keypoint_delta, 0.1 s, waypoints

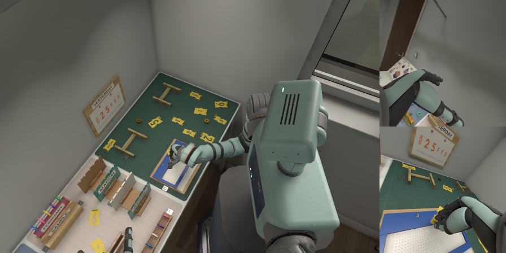R -71 1128 581, -22 97 -7, -29 1 96, 0, tips 13 34 104, 20 45 106, 6 45 105. L -169 609 122, -46 28 84, 88 1 47, 81, tips 13 10 103, 18 -89 104, 3 -89 105. Base. Camera 1196, 0 83 55, 100 0 0

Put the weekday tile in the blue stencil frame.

R507503480511496475494497476t501507497i499497498m499497498 L500499501500502499500502498 B500500500
